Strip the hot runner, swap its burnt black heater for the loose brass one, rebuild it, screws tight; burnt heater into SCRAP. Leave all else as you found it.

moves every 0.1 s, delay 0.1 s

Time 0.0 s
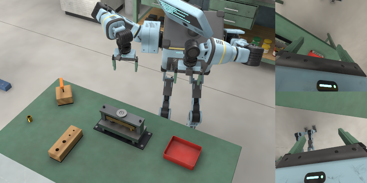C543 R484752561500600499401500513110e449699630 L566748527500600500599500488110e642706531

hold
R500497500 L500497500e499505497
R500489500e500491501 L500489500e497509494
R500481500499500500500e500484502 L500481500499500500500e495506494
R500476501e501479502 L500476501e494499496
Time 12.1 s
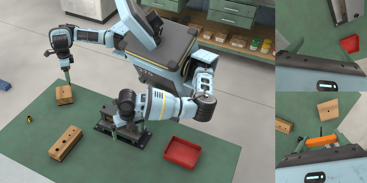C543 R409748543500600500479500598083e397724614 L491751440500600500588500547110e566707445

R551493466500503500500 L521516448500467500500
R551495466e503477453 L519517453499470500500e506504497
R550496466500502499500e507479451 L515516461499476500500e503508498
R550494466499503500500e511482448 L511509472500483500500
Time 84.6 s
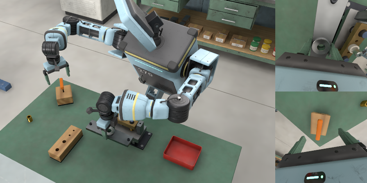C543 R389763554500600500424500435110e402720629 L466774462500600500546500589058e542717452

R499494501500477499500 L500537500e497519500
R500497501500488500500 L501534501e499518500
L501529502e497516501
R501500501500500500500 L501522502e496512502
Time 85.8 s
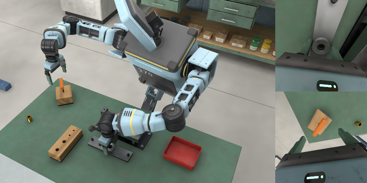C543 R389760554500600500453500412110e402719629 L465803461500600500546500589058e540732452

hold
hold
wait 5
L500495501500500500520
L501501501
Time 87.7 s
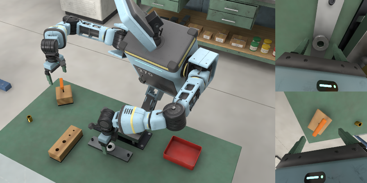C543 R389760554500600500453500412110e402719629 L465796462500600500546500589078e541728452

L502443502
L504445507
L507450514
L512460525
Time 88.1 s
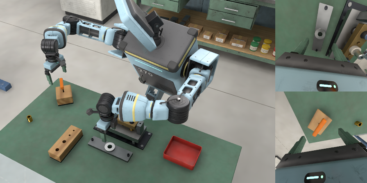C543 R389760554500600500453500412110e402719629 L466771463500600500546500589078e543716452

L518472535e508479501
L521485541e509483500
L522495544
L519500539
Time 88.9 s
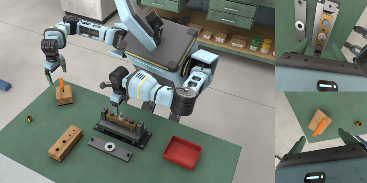C543 R389760554500600500453500412110e402719629 L480759490500600500546501589078e547705452

L500500500
hold
hold
L500502500500500500488
L500509500
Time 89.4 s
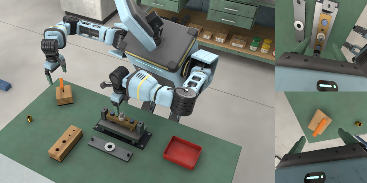C543 R389760554500600500453500412110e402719629 L481759491500600500546500589078e547705452

L500519500500501500500
L500528501
L500534501
L500534500
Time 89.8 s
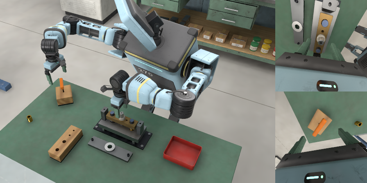C543 R389760554500600500453500412110e402719629 L481767491500600500546500589066e546710451

L500529500
L500521500
L501515500
L500508500
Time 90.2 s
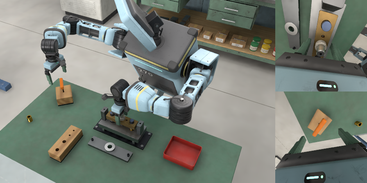C543 R389760554500600500453500412110e402719629 L481779491500600500547500589066e545717450

hold
hold
L500499500500500500460
L500500500500500500460
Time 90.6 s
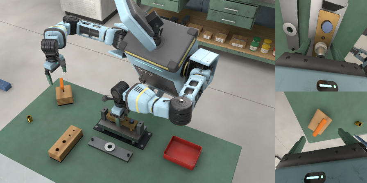C543 R389760554500600500453500412110e402719629 L481781491500600500547500589066e545718450

L500500500500500500460
L501500501500500500460
L501498501500500500490
L501488501500500500490e501489501
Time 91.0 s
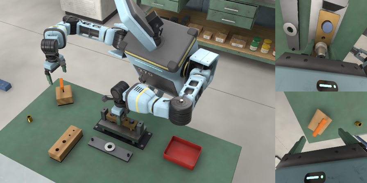C543 R389760554500600500453500412110e402719629 L481781490500600500546500589044e545718450

L500475500500500500490
L500457500500500500500
L500449499
L496450494
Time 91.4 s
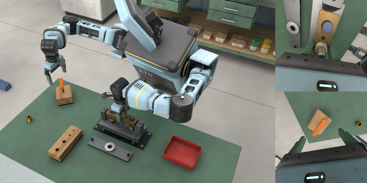C543 R389760554500600500453500412110e402719629 L481773490501600500546500589044e546713451

L492463487
L487483476
L483499466
L479510457
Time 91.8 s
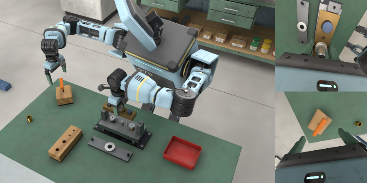C543 R389760554500600500453500412110e402719629 L477759485500600500547500588044e547707452

L475515452
L475520452
L476524453e485517505
L477527454e480517508
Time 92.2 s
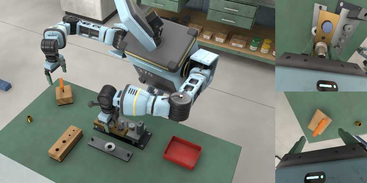C543 R389760554500600500453500412110e402719629 L467768464501600500547499589044e543714452

L477528456e476518512
L479527462e476521514
L484528469e476522515
L490532481e481520513
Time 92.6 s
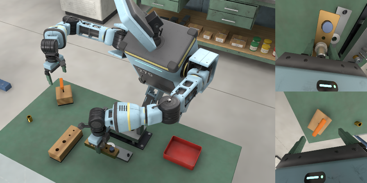C543 R389760554500600500453500412110e401719628 L457782445501600500546499589044e533724457

L495534492e488519509
L498529499e493516505
L499520501e496512503
L499510501e497506502
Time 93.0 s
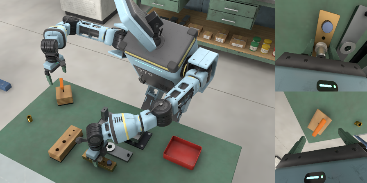C543 R389760554500600500453500412110e401719628 L454799439501600500546500589044e527734461

L500506501e498503501
L500500501e499500500
Le499501500
hold
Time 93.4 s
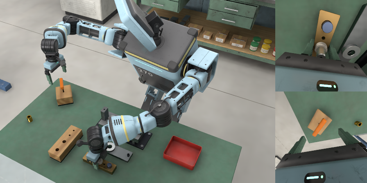C543 R389760554500600500453500412110e402719629 L454803439500600499546500589044e527736462

hold
L500495500
hold
hold
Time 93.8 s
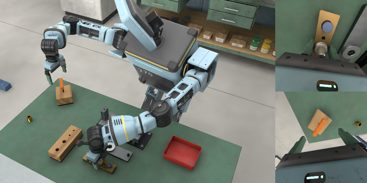C543 R389760554500600500453500412110e402719629 L454803439500600500546500589044e527736462

hold
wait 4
L500495501500500500526
L500501501
L501504501
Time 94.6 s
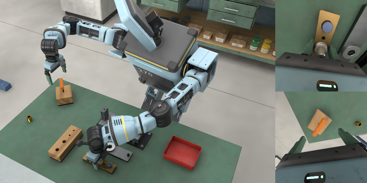C543 R389760554500600500453500412110e402719629 L454802439500600500546500589046e527736462

L502508501
hold
hold
hold
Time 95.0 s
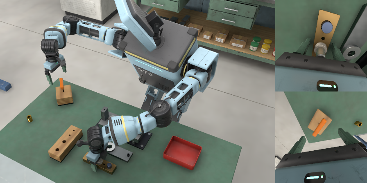C543 R389760554500600500453500412110e402719629 L454803440500600499547501589070e527736462

L500495500
L500484500
L500470500
L500458500
L501453501
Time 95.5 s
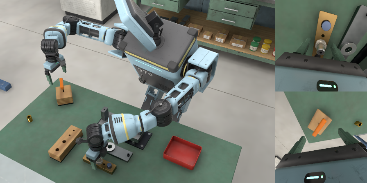C543 R389760554500600500453500412110e401719628 L454796440500600500547500589070e527732461

L501453503
L503460511
L505471522
L507481534
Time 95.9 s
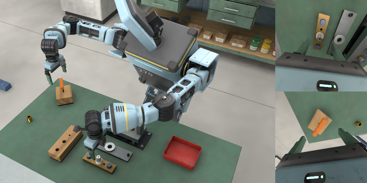C543 R389760554500600500453500412110e402719629 L455776442500600500546500589070e530722459

L510487545
L512490552
L512491554
L512492555
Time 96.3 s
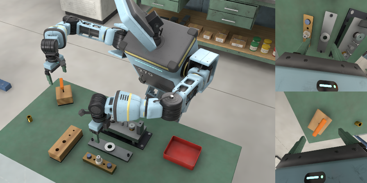C543 R389760554500600500453500412110e402719629 L459770460500600499546501589070e536717456

L512492555
L511493553e497489504
L510495549
L509499539
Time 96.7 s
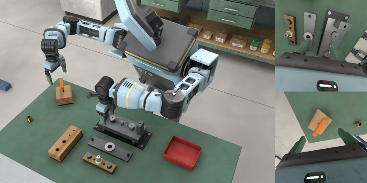C543 R389760554500600500453500412110e402719629 L465766484500600499546501589070e536713456

L506503527
L503504515
R500500500 L501502506
hold
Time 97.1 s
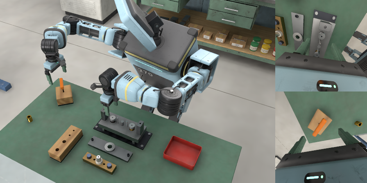C543 R389760554500600500453500412110e401719628 L468767497500600499546500589070e534712458

hold
hold
L500513500500500500484
L500526500
L499534499
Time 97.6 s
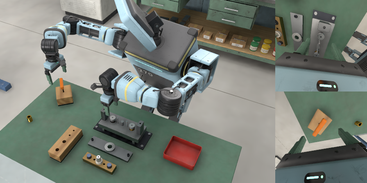C543 R389760554500600500453500412110e402719629 L468769497500600500546500589063e534713458

L499537500
L500531500
L500521500
L501510500
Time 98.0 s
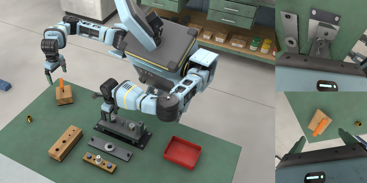C543 R389760554500600500453500412110e402719629 L468784497500600500546500589054e533721457

hold
L500500500
hold
R500500500500500500460 L500500500500500500472
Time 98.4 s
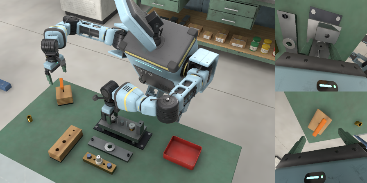C543 R389760554500600500453500412110e402719629 L468787497500600500546500589054e533723457

hold
hold
hold
hold
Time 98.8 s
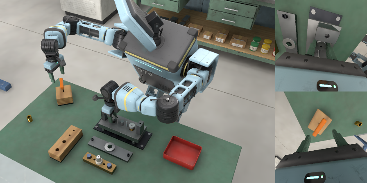C543 R389760554500600500453500412070e402719629 L468787497500600500546500589031e533723457

hold
L500498500
L500488500
R501500499 L500476500
R509500494 L500462500
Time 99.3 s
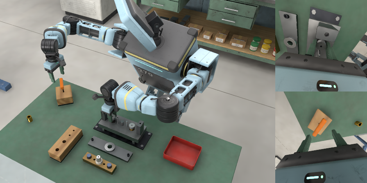C543 R389760554500600500453500412070e402719629 L468783497500600500546500589031e533722457

R520501487 L500451500
R531502479 L500445499
R539502473 L500445499e504469505
R545502469 L502452495
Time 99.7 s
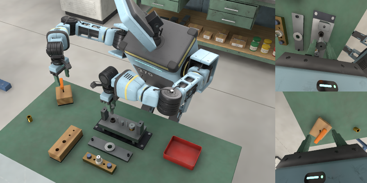C543 R399761547500600500453500412070e400718624 L468761497500600500546500589031e534712458

R548503467 L505462490
R548504467e496487459 L511477480
R547502467e499485456 L516488469
R548502467e502485452 L521497458
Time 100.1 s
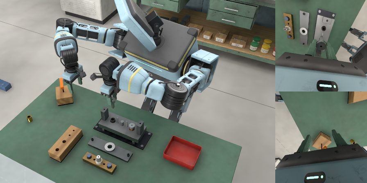C543 R420762532500600500453500412070e397712608 L471747491500600500546500589031e538703458

R548502466e506487447 L525500450
R548503466e510488446 L527503448
R548503467500500500500e514489446 L527503448
R548502467e518491446 L526501447
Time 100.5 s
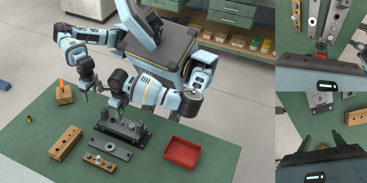C543 R441763516500600501453501412070e399706584 L482748469500600500546500589031e553706449

R547503467e522494447 L527501447
R544504470e524496452 L527502448
R539505473e523498460 L526502448
R529507480e519500470 L526502448
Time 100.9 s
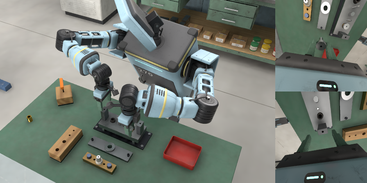C543 R461765502500600501453501412070e408703561 L493748445500600500546500589031e567709445

R519509487 L527502448
R509505494499500500500 L526501449
R502502499 L526503449
L524502452
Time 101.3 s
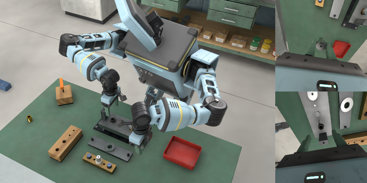C543 R468767497500600500453500412070e414703551 L505749422500600500546500589031e576711443

L522501457
L517500467
R500500500 L511500478
L504500489
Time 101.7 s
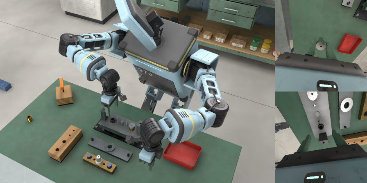C543 R468767497500600500453500412070e414703551 L514750404500600500546500589031e578712443

hold
hold
hold
R499508501500500500478
